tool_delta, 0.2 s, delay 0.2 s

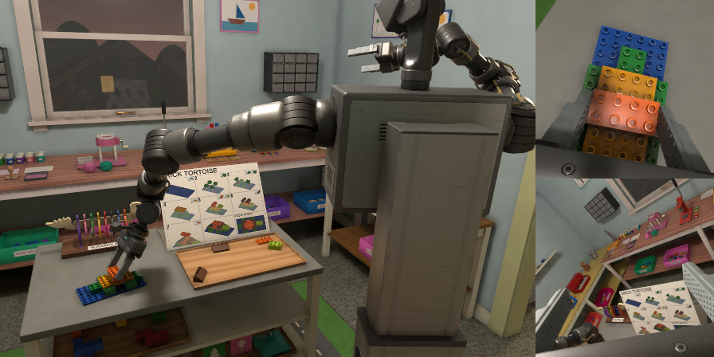R 298 43 1368, -82 16 54, 55 43 71, 110. L -462 680 1107, -46 82 -34, -61 -1 79, 63. Base. Camera 738, 1 31 95, 100 -2 0

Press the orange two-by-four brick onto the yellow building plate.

R500499503500500500500 L501500499500499500491 B500500500
